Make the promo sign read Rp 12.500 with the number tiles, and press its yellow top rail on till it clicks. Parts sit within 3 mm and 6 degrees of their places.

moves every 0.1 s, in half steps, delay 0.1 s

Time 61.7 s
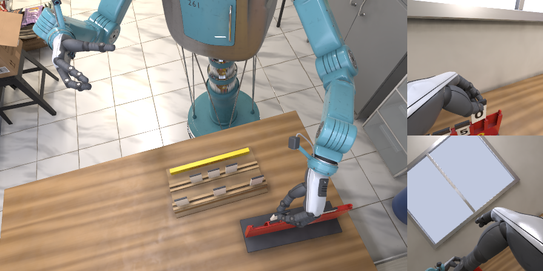C563 R431614358596506471472487405096t515488623i521606624m504606625e397667447 L534675288439578484477503597001t515460625i524444625m506445626e581659387

L500526490496510500500
L502524494
L502524498498502500500
L500524500
hold
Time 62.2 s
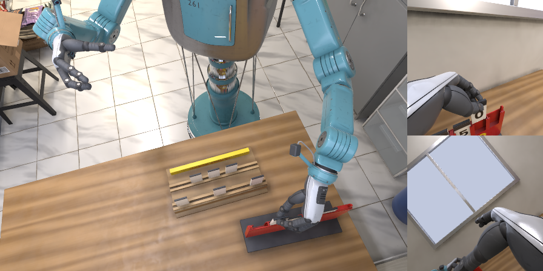C563 R431614358596506471472487405096t515488623i521606624m504606625e397667447 L535682287439578485483505598001t515460625i524444625m506445626e580660387

L500504500
L500500500
hold
L500502500
L500518500
L500534500
L500542500
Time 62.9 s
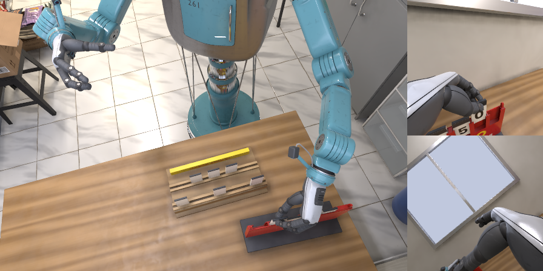C563 R431614358596506471472487405096t515488623i521606624m504606625e397667447 L535686287439578485483505598001t515460625i524444625m506445626e579661387

L500538500t500490497i499505498m500505498
L500526500t500497499i500502499m500502499
L500510500t500501500i500499500m500499500
Lt500501500i500498500
Lt500501500i500498500m500498500
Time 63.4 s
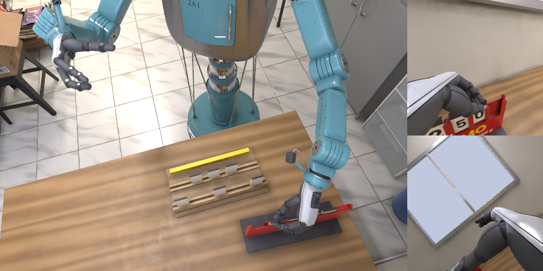C563 R431614358596506471472487405096t515488623i521606624m504606625e397667447 L535692287439578485483505598004t515462625i524443625m506444626e578663388

Lt500502500i500497500m500497500
Lt500507499i500495500m500494499
Lt500506499
Lt500501500i500501500m500500499
L500484500t500502500i500499500m500498500
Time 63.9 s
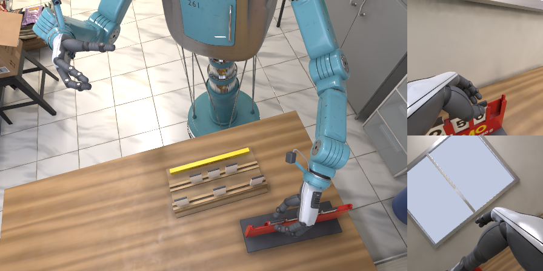C563 R431614358596506471472487405096t515488623i521606624m504606625e397667447 L535692287439578485483505598015t515468624i524438625m506438625e578663388

L498464500m500499500
L488446509
L471438523502498500500
L448464538
L427504551502496500500e497526518
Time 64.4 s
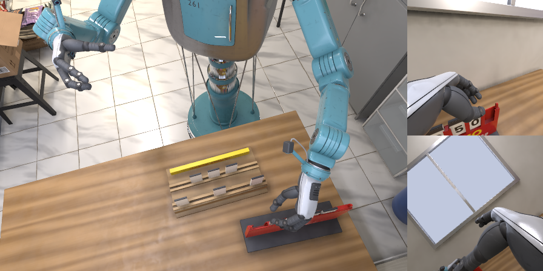C563 R431614358596506471472487405096t515488623i521606624m504606625e397667447 L530681290439578485482505598017t515469624i524437625m506437625e579662388

L417530560504496502500
L417532562504496502500
L417532562504496502500
L417534560504494500500
L417534560502494500500
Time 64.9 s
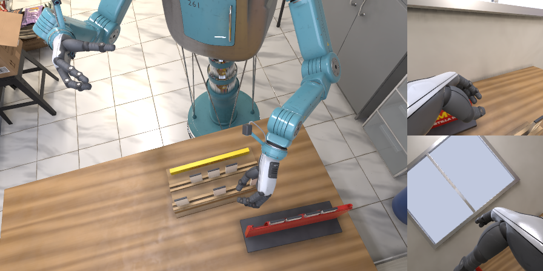C563 R431614358596506471472487405096t515488623i521606624m504606625e397667447 L509688306439578485477502597017t515469624i524437625m506437625e575671394

L415532560502496502500
L421532558502498502500
L425532554502498500500
L429530551e459522520
L434528547
